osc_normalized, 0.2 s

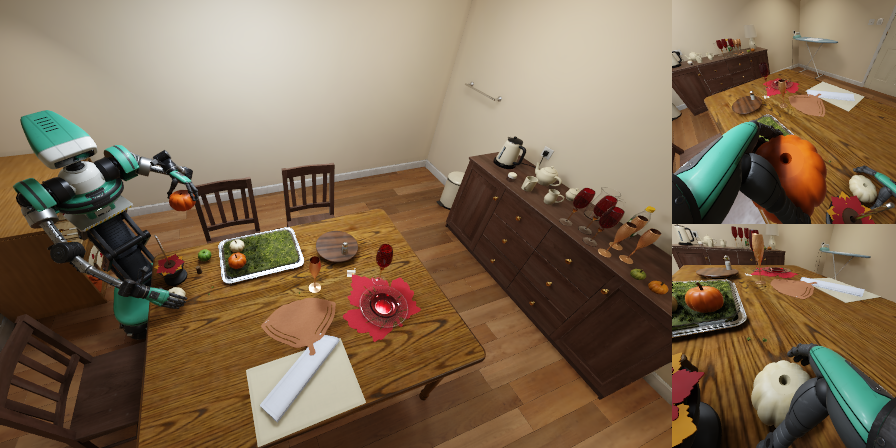R 661 -67 42, -10 52 -85, 98 21 1, 96, tips 15 -23 118, 21 116 118, 4 116 119, -12 117 116, -28 114 95. L 520 217 431, 27 -46 -84, -86 -51 1, 96, tips 15 19 119, 21 -108 123, 4 -108 125, -13 -105 122, -27 -100 105. Base. Camera 1799 -390 1414, -38 63 -68, 83 55 5

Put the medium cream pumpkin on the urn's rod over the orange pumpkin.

[0.000, 0.000, 0.000, 0.000, 0.000, 0.000, -1.00, 0.000, 0.042, 0.022, 0.006, -0.047, 0.022, 0.000, -0.048, 0.017, 0.000, -0.049, 0.017, 0.000, -0.031, 0.025, 0.000, 0.000, 0.000, 0.000, 0.000, 0.000, -1.00, 0.000, 0.000, 0.000, 0.000, 0.000, 0.000, 0.000, 0.000, 0.000, 0.000, 0.000, 0.000, 0.000, 0.000, 0.000, 0.000, 0.000, 0.000]
